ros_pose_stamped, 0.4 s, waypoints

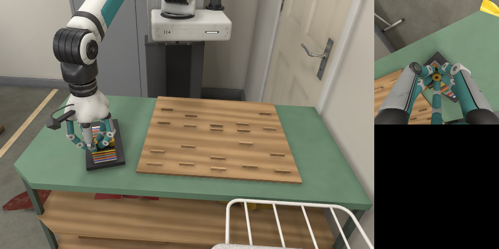R 723 -273 73, 0 0 -100, -100 -5 0, 19, tips 0 -18 146, 18 -5 146, 10 15 147, -10 14 146, -17 -5 146. Base. Camera 1319 -119 540, -81 12 -57, 12 99 3
pose: {position: {x: 0.7230, y: -0.2728, z: 0.0735}, orientation: {x: 0.723, y: -0.691, z: 0.000, w: 0.002}}
gripper: {position: 0.0195}
thumb: {thumb_x: 0.0000, thumb_y: -0.0185, thumb_z: 0.1463}
index: {index_x: 0.0176, index_y: -0.0053, index_z: 0.1465}
middle: {middle_x: 0.0101, middle_y: 0.0145, middle_z: 0.1465}
ring: {ring_x: -0.0099, ring_y: 0.0139, ring_z: 0.1461}
little: {little_x: -0.0168, little_y: -0.0048, little_z: 0.1458}
base: {forward: 0.0000, left: 0.0000, turn_left: 0.000}

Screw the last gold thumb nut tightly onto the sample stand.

pose: {position: {x: 0.7228, y: -0.2728, z: 0.0734}, orientation: {x: 0.937, y: -0.350, z: -0.002, w: -0.001}}
gripper: {position: 0.0248}
thumb: {thumb_x: 0.0000, thumb_y: -0.0203, thumb_z: 0.1462}
index: {index_x: 0.0204, index_y: -0.0069, index_z: 0.1461}
middle: {middle_x: 0.0116, middle_y: 0.0163, middle_z: 0.1464}
ring: {ring_x: -0.0115, ring_y: 0.0166, ring_z: 0.1460}
little: {little_x: -0.0202, little_y: -0.0056, little_z: 0.1458}
